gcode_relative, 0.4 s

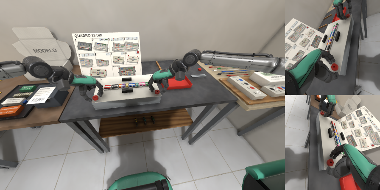R 498 -157 82, -1 -1 -100, 57 82 -1, 37, tips 15 21 124, 24 72 125, 6 73 125, -10 41 66, -22 39 59. L 497 164 82, -1 1 -100, -66 75 1, 37, tips 15 -21 124, 24 -73 125, 6 -72 126, -10 -40 66, -21 -39 59. Base. Head -9 38. Camera 143 -13 428, 69 -12 -72, -15 -99 2

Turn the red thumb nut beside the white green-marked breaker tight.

T1 G91 G1 X0.0 Y-0.5 Z0.4 A-0.2 B0.2 C39.6 S37.2
T2 G91 G1 X0.5 Y-0.3 Z-0.5 A0.4 B-0.3 C36.7 S36.7
